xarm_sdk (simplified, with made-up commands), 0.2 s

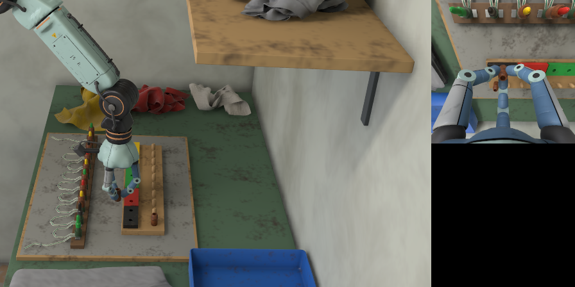R 536 -174 906, 0 0 -100, 51 86 0, 10, tips 0 -14 146, 11 7 146, -11 6 145. Base. Camera 556 -1575 1861, 13 86 -50, 99 -10 8
arm.set_servo_cartesian([535.8, -174.2, 906.2, -179.9, 0.2, 149.5])
arm.set_gripper_position(61)
arm.move_thumb(0.0, -13.7, 145.6)
arm.move_index(11.4, 7.0, 145.7)
arm.move_middle(-10.6, 6.3, 145.5)
base.move(0.0, 0.0, 0.0)

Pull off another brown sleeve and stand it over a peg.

arm.set_servo_cartesian([579.6, -166.7, 897.2, -180.1, 0.5, 149.5])
arm.set_gripper_position(65)
arm.move_thumb(0.0, 7.3, 132.6)
arm.move_index(-13.7, -9.0, 125.8)
arm.move_middle(14.3, -8.8, 126.5)
